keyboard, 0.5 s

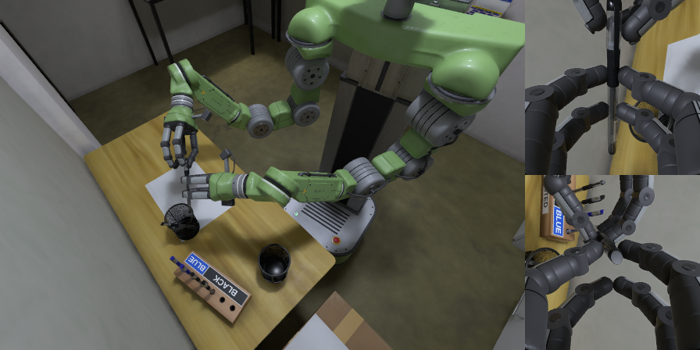R -242 522 416, 0 41 -91, -24 -89 -40, 11, tips 18 -15 147, 18 12 147, -18 8 147, -18 -7 147. L -219 558 366, -93 29 23, 37 70 61, 5, tips 18 10 146, 18 -10 146, -18 -9 146, -18 10 146. Base. Camera 805, -3 82 58, 100 4 0

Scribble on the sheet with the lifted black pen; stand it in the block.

R> a1 s2 i11 q4 j4 z11 thumb 0 -3 0 index 0 6 0 middle 0 10 0 ring 0 -10 0 L> x5
